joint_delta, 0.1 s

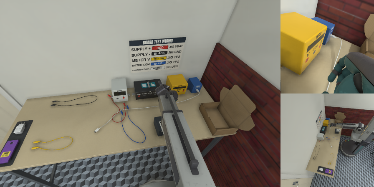R joints -3 79 120 -40 -60 103, 740 -65 70, 33 6 -94, 20 -98 1, 7, tips 17 29 104, 18 66 105, 7 36 86, -9 31 78, -18 32 70. Torso joints 688. Base. Head 0 46. Camera 34 171 849, 69 0 -72, 0 -100 0

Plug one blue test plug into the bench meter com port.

R443497493493474543501t500501500i500500500m499500499r500500499l500500500 E499500
